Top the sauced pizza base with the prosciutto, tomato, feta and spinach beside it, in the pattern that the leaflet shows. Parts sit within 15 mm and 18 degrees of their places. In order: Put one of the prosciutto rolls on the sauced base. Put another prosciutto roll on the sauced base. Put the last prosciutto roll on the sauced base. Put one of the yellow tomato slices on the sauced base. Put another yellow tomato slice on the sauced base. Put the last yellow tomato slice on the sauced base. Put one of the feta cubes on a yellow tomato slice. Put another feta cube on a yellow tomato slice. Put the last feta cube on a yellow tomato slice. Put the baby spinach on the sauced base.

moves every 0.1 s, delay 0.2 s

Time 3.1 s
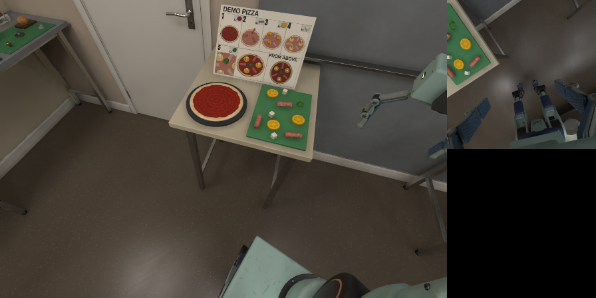C555 R601593322501600500582500443138e555497251

hold
B502502502
B507507509
B514514518
B520521526
B525527532
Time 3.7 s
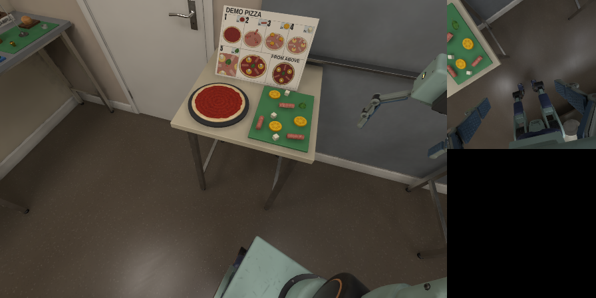C555 R601593322501600501582500443138e555497251

B530532537
B532534540
B532535541
B531534541
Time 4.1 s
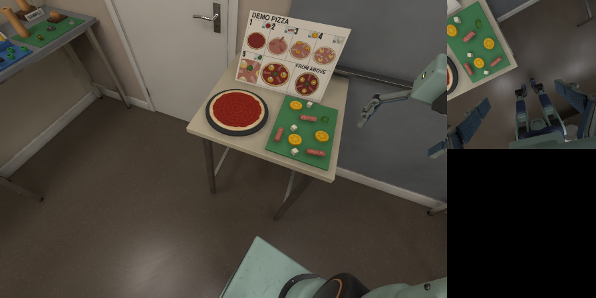C555 R600593322501600500582500443138e555497251

B530532539
B526528533
B522523528
B516517521
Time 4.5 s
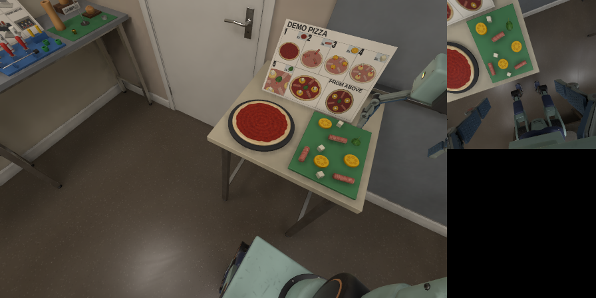C555 R600593322501600500582499443138e555497251

B509510512
hold
hold
hold
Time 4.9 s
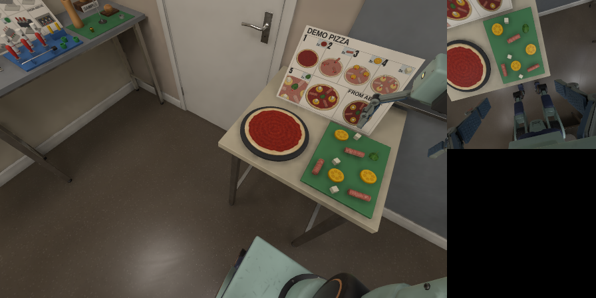C556 R601593322501600500582499443138e556497251

hold
hold
R501503499500502500460
R502508499500506501460
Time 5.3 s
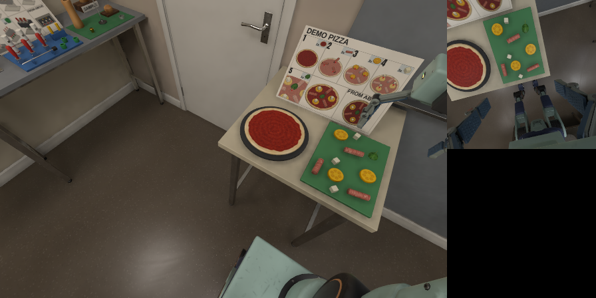C555 R601593322501600500582500443138e555497251

R505520497499515501460
R508532495499524500460
R511541494500532500460
R512546493500536499460
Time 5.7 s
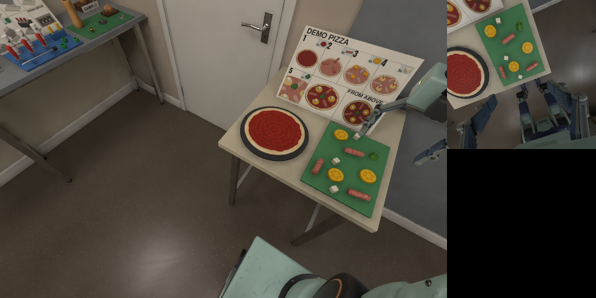C555 R603602320500600499568500427099e558498253

R513548492500538499460
R513548492500538499468
R513547492500538499500
R513546492500537499500
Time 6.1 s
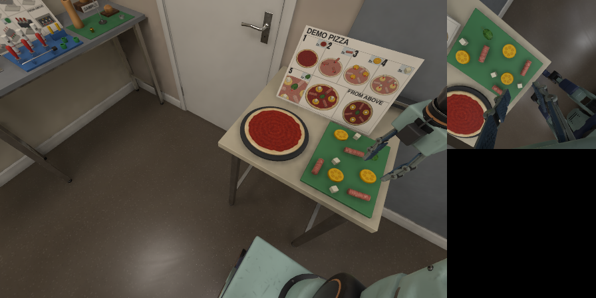C555 R608622317500600499518499402041e566502261

R511543493501533499500
R510538494501528499500
R506526496500519499500
R503514498500510500500
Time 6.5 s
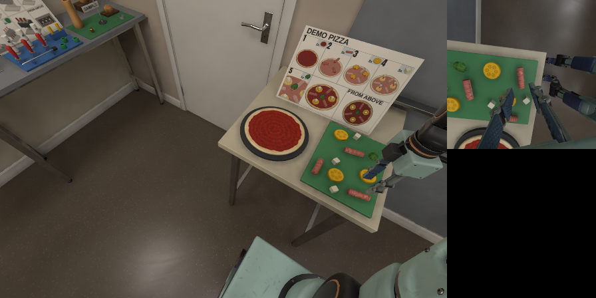C555 R613641314500600500469500405038e574507270

R501504499
R501500500500501499500
R500500500
hold
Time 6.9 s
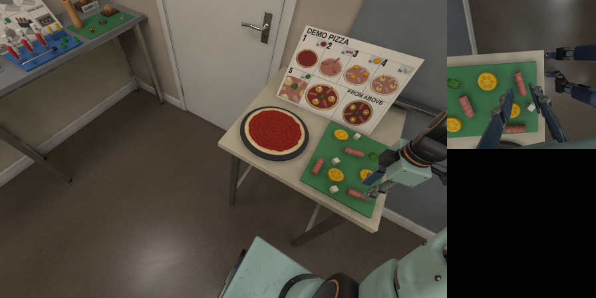C555 R614645314500600500460500408038e576509272

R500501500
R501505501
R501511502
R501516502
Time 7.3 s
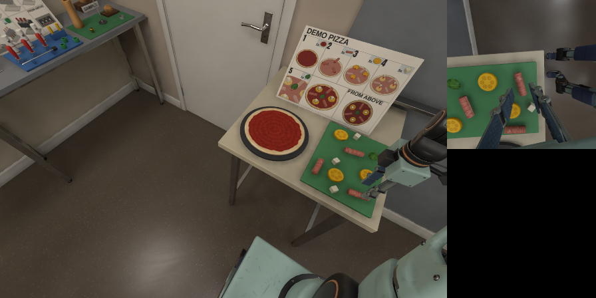C555 R614646314500600500460500408038e576509273

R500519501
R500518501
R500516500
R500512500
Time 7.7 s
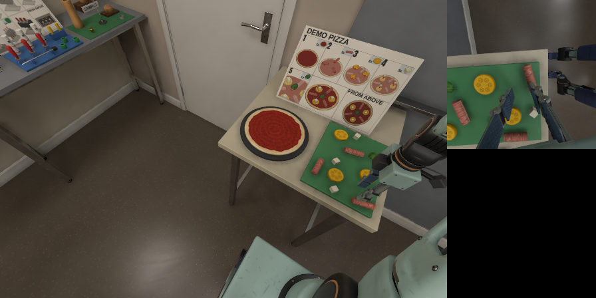C555 R614653315500600499460499408038e579513277

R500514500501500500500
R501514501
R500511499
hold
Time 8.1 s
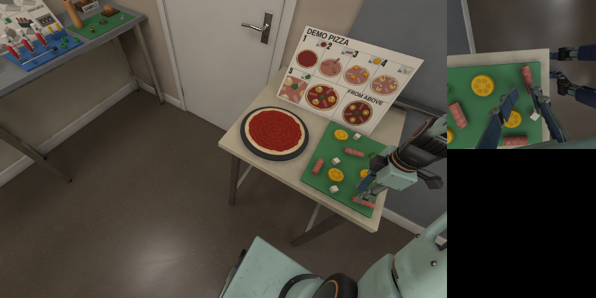C555 R615656315500600499460499408035e581514279

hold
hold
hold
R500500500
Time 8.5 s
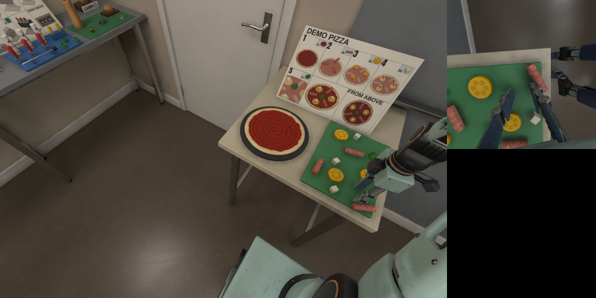C555 R614657315500600500460500408038e581514279

R500497500
R500490500
R500484499500499500500
R500481498500498500500
R500483492500494501500
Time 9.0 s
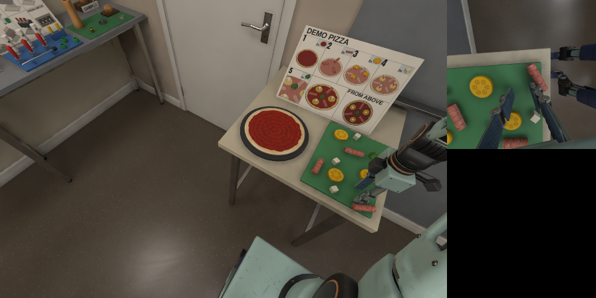C555 R614654315500600500460500408038e579512276

R501488484500488501500
R501495478500485500500
R500501479500485500500
R500508484500488500500
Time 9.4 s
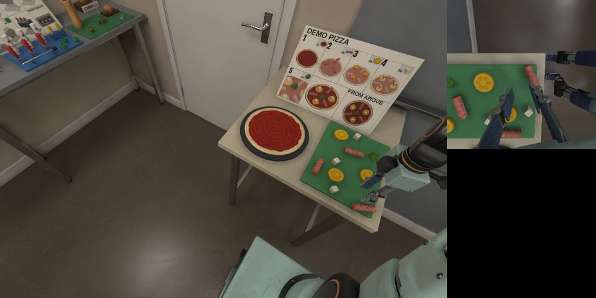C555 R615648310500600500472500404038e577508270

R500514491500493500500
R500517496
R500516499
R500513500
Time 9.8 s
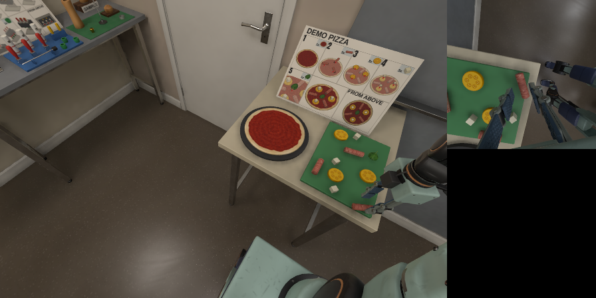C555 R615652304500600501486501401038e581510269

R500509500
R500504500
R500501500
hold
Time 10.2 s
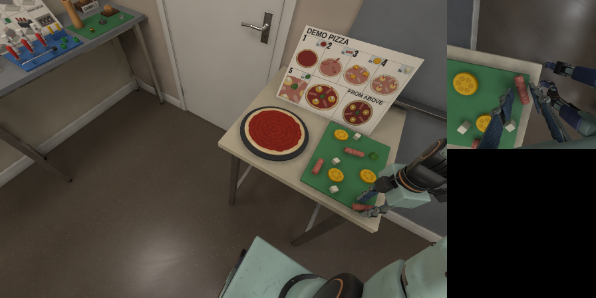C555 R615657304500600500486500401038e583512272

hold
R500500500500500500480
hold
hold
hold
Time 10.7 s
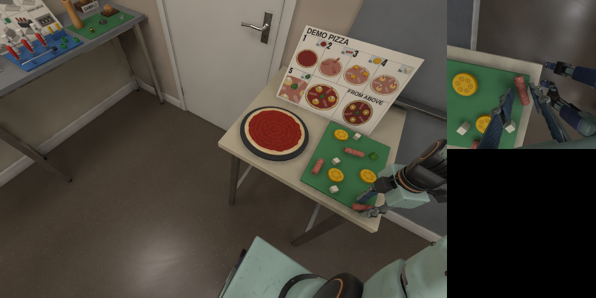C555 R615657304500600500486500401032e583512272

hold
hold
R500498500500500500497
R500494500500500500497
R500487500500500500497
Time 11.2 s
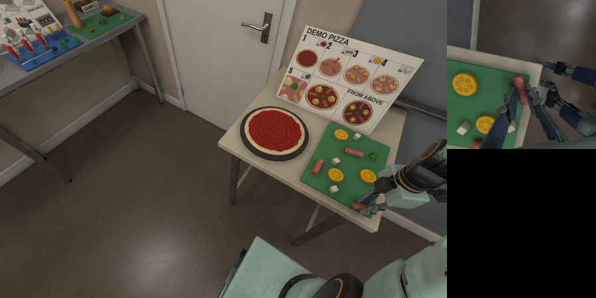C555 R615657304500600500486500401021e583512271

R500480500500500500497
R500479500
R500483500
R500489501
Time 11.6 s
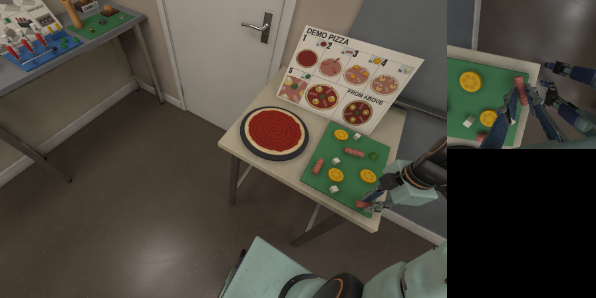C555 R615649304500600500486500401021e579508268

hold
hold
hold
hold
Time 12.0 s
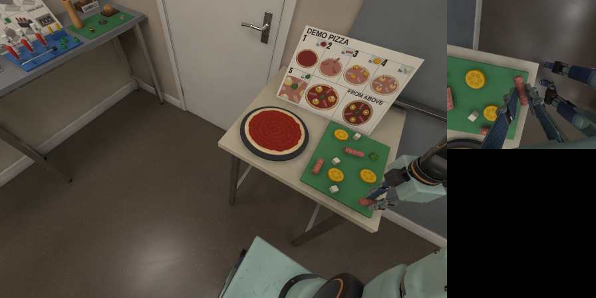C555 R615646304500600500486500401021e577507266

R498499502
R494497507
R484494517
R474491528499499500500
R466491536e487499510
